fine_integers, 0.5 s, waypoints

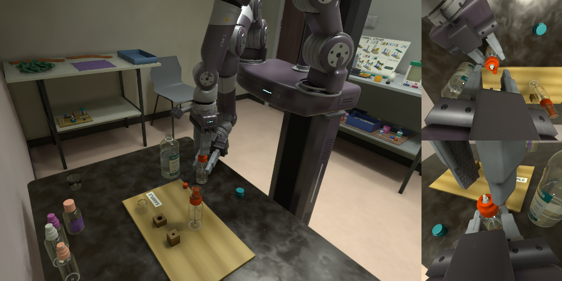R 388 97 55, 68 59 -43, 66 -75 1, 36. L 392 97 132, 2 0 -100, 1 100 0, 40. Base. Camera 673 730 537, -39 -79 -48, -91 42 4
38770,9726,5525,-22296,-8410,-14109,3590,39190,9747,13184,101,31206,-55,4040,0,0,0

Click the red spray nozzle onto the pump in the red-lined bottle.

38822,9771,5448,-22316,-8422,-14096,2848,43448,11205,9152,-8716,30033,-39,4040,-5,18,1
